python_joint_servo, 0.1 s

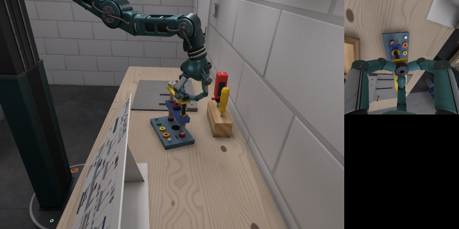R joints 28 59 35 6 -72 164, 587 -275 187, -28 7 -96, -93 22 29, 27, tips 0 -22 135, 19 11 135, -19 11 135. Torso joints 812. Base. Camera 500 -1008 547, 6 86 -51, 100 -4 4
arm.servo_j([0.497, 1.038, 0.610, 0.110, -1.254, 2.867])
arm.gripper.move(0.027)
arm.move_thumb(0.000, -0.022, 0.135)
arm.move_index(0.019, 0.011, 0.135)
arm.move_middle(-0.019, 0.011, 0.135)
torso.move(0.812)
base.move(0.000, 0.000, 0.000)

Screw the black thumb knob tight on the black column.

arm.servo_j([0.497, 1.060, 0.559, 0.116, -1.237, 2.847])
arm.gripper.move(0.012)
arm.move_thumb(0.000, -0.021, 0.135)
arm.move_index(0.018, 0.011, 0.135)
arm.move_middle(-0.018, 0.011, 0.135)
